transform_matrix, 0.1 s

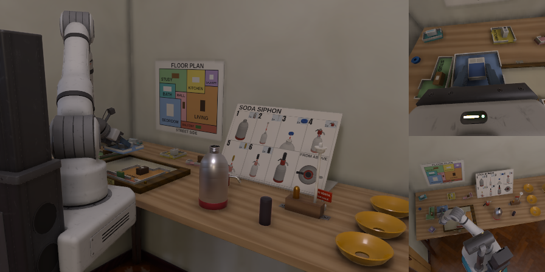R 622 183 80, 78 -27 -57, -33 -95 0, 40. Base. Camera -633 -531 422, 94 26 -21, 27 -96 2
matrix: 0.539 -0.326 0.776 0.622 -0.189 -0.945 -0.266 0.183 0.821 -0.003 -0.572 0.080; gripper: 0.040
base: 0.000 0.000 0.000

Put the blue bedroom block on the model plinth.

matrix: 0.544 -0.341 0.767 0.561 -0.191 -0.940 -0.283 0.184 0.817 0.007 -0.576 0.084; gripper: 0.001
